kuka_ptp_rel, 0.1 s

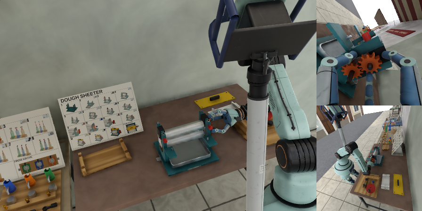R joints 18 46 110 74 96 -109, 406 107 151, 2 100 -2, 84 -1 54, 67, tips 0 -42 147, 37 21 147, -35 21 147. Torso joints 251. Base. Camera -491 597 978, 80 -21 -57, -31 -95 -10

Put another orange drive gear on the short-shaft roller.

PTP_REL {A1 0.71, A2 0.19, A3 -0.51, A4 -0.62, A5 0.39, A6 0.24}
GRIP(65.9)
SET_index({index_x -1.1, index_y -0.9, index_z 0.0})
